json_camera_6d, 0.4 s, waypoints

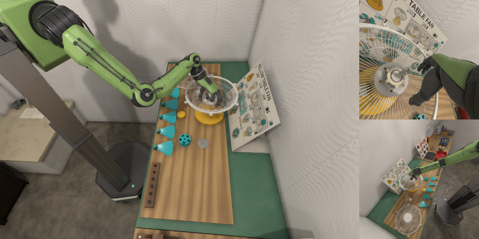R 152 -96 948, -1 74 67, 87 34 -35, 76, tips 13 0 124, 24 91 126, 6 91 125, -10 40 66. Base. Camera 887, -7 -61 -79
{"arm": {"position": [0.152, -0.096, 0.948], "rotation": [0.484, -0.586, 0.650, 0.875, 0.336, -0.349], "gripper": 0.076, "thumb": [0.013, 0.000, 0.124], "index": [0.024, 0.091, 0.126], "middle": [0.006, 0.091, 0.125], "ring": [-0.010, 0.040, 0.066]}, "base": [0.000, 0.000, 0.000]}

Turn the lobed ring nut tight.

{"arm": {"position": [0.153, -0.103, 0.955], "rotation": [0.244, -0.625, 0.741, 0.968, 0.111, -0.226], "gripper": 0.074, "thumb": [0.015, 0.002, 0.125], "index": [0.023, 0.091, 0.126], "middle": [0.006, 0.090, 0.125], "ring": [-0.010, 0.041, 0.066]}, "base": [0.000, 0.000, 0.000]}
